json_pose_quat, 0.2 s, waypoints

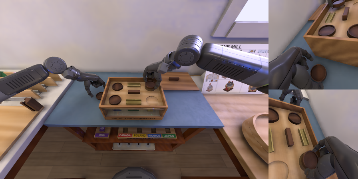R 550 -86 119, 1 -1 -100, 72 69 0, 33, tips 15 14 124, 15 79 125, 7 45 63, -11 43 56, -22 41 51. L 560 209 47, -19 -18 -97, -70 71 0, 46, tips 15 -5 125, 15 -88 125, 7 -44 74, -10 -41 66, -21 -40 59. Base. Head 0 32. Camera 203 1 431, 70 0 -72, 0 -100 0
{"right": {"position": [0.550, -0.086, 0.119], "rotation": [0.004, 0.392, 0.920, -0.002], "gripper": 0.033, "thumb": [0.015, 0.014, 0.124], "index": [0.015, 0.079, 0.125], "middle": [0.007, 0.045, 0.063], "ring": [-0.011, 0.043, 0.056], "little": [-0.022, 0.041, 0.051]}, "left": {"position": [0.560, 0.209, 0.047], "rotation": [0.122, 0.374, -0.918, 0.049], "gripper": 0.046, "thumb": [0.015, -0.005, 0.125], "index": [0.015, -0.088, 0.125], "middle": [0.007, -0.044, 0.074], "ring": [-0.010, -0.041, 0.066], "little": [-0.021, -0.040, 0.059]}, "base": [0.000, 0.000, 0.000], "head": [-0.002, 0.561]}

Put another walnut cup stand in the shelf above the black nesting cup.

{"right": {"position": [0.550, -0.088, 0.119], "rotation": [0.004, 0.392, 0.920, -0.003], "gripper": 0.017, "thumb": [0.016, 0.029, 0.122], "index": [0.017, 0.064, 0.123], "ring": [-0.010, 0.043, 0.056]}, "left": {"position": [0.560, 0.208, 0.047], "middle": [0.007, -0.044, 0.073], "little": [-0.022, -0.040, 0.059]}, "head": [-0.003, 0.559]}
